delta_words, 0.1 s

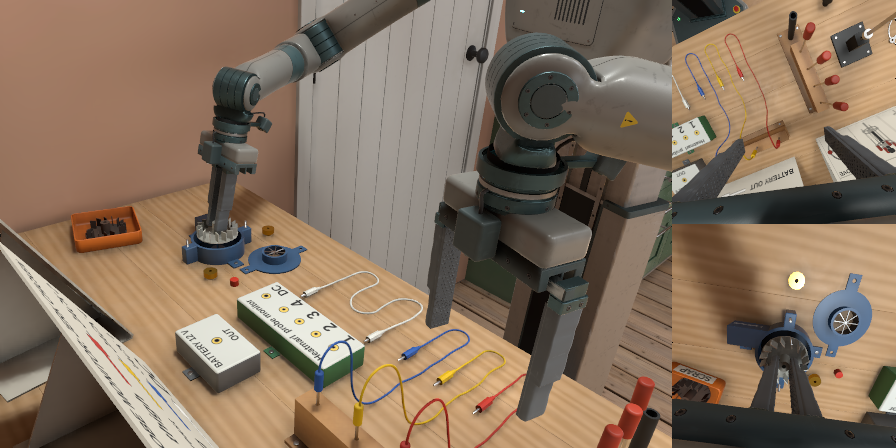R -204 529 1005, -15 98 -14, 67 0 -74, 16. L 158 360 435, 0 100 0, 45 0 -89, 128. Base. Camera 1396, 2 46 89, 100 -5 0

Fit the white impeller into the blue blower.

R left 1 down 4 tipaway 0 close 16 L right 0 B500500500
